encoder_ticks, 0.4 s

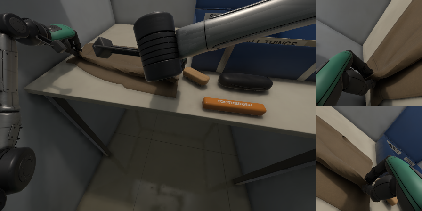R joints 150 23 -112 117 -123 85 -70, 608 -22 52, 36 -8 -93, 91 -21 37, 0, tips 17 36 125, 21 53 126, 8 50 126, -12 47 122, -28 49 109. L joints 72 25 -1 87 31 -70 -25, 782 339 39, 45 16 -88, -86 36 -37, 1, tips 15 -36 125, 22 -52 126, 4 -52 126, -13 -48 122, -28 -49 109. Torso joints 34. Base. Head 0 22. Camera 290 0 264, 65 0 -76, 0 -100 0
3756,2307,774,3374,644,3016,1250,0,17,36,125,21,53,126,8,50,126,-12,47,122,-28,49,109,2863,2330,2039,3034,2396,1250,1760,1,15,-36,125,22,-52,126,4,-52,126,-13,-48,122,-28,-49,109,34,0,0,2048,2049,2300

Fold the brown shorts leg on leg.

3753,2306,771,3384,635,3020,1264,0,20,73,106,19,32,116,5,39,120,-12,47,122,-28,49,109,2859,2331,2044,3037,2403,1251,1757,0,19,-73,106,18,-28,115,5,-42,121,-12,-48,122,-28,-49,109,34,0,0,2048,2049,2300
